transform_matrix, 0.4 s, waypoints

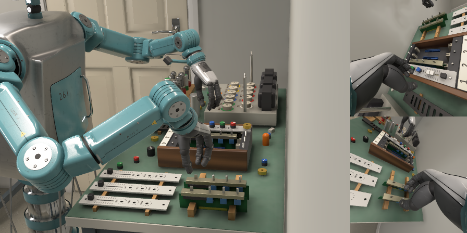R 530 -175 135, -1 0 -100, 42 91 -1, 32, tips 16 23 124, 24 69 125, 7 70 125. L 487 256 134, 0 0 -100, -80 60 0, 25, tips 15 -26 125, 24 -67 126, 6 -67 126. Base. Camera 733 -1155 643, -23 91 -36, 97 22 -6
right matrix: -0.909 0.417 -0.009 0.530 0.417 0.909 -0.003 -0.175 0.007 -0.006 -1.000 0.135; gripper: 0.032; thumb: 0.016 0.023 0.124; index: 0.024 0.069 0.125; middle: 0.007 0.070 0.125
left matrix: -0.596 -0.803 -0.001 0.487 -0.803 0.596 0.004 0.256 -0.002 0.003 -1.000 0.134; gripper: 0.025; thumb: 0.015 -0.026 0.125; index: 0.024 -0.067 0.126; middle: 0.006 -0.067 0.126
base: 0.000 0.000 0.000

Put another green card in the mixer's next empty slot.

right matrix: -1.000 0.002 -0.003 0.558 0.002 1.000 0.000 -0.107 0.003 0.000 -1.000 0.094; thumb: 0.015 0.023 0.125; index: 0.023 0.071 0.126
left matrix: -0.577 -0.817 0.002 0.487 -0.817 0.577 0.004 0.258 -0.004 0.000 -1.000 0.134; gripper: 0.026; middle: 0.006 -0.067 0.125
